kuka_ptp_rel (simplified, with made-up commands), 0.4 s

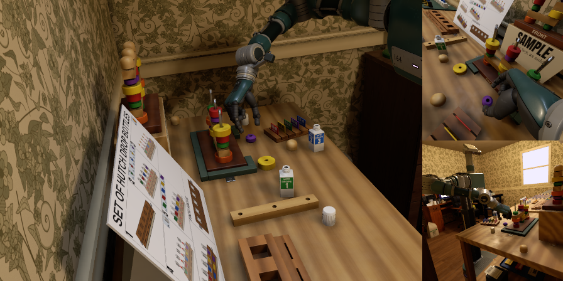R joints 89 68 -108 110 101 -31 9, 488 -149 55, -19 35 -92, 87 50 1, 32, tips 16 14 124, 15 79 125, 6 43 74, -10 40 66, -21 39 60. Torso joints 699. Base. Camera 712 919 572, -9 -89 -45, -98 15 -10

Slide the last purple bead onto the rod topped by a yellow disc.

PTP_REL {A1 -2.47, A2 -0.64, A3 -0.43, A4 -0.97, A5 -0.67, A6 2.26, A7 -1.01}
GRIP(24.5)
SET_thumb({thumb_x 0.1, thumb_y 4.9, thumb_z 0.0})
SET_index({index_x 0.0, index_y -4.3, index_z 0.0})
